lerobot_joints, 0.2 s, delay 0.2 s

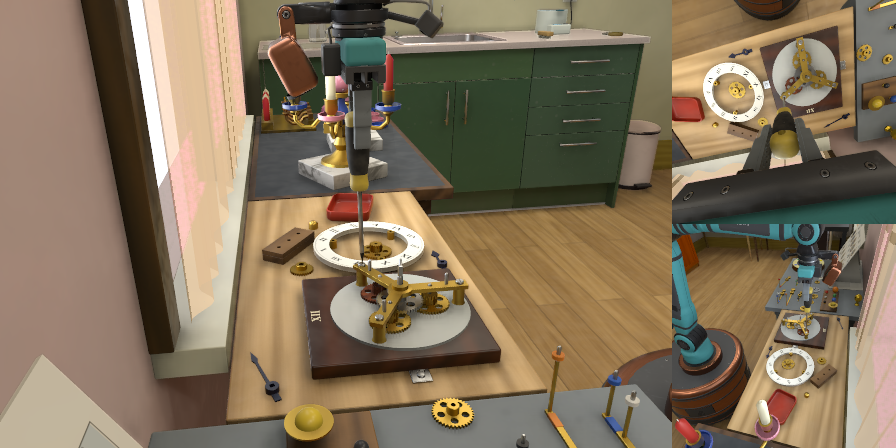R joints -18 7 87 0 86 -2, 700 213 241, 0 0 -100, -35 94 0, 31. Camera 548 897 417, 24 -89 -39, -97 -25 -3
{"j1.pos": -18.5, "j2.pos": 7.4, "j3.pos": 87.0, "j4.pos": -0.2, "j5.pos": 85.6, "j6.pos": -1.7, "grip.pos": 28}

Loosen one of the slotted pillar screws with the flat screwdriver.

{"j1.pos": -18.5, "j2.pos": 7.8, "j3.pos": 86.5, "j4.pos": -0.2, "j5.pos": 85.7, "j6.pos": -1.7, "grip.pos": 20}
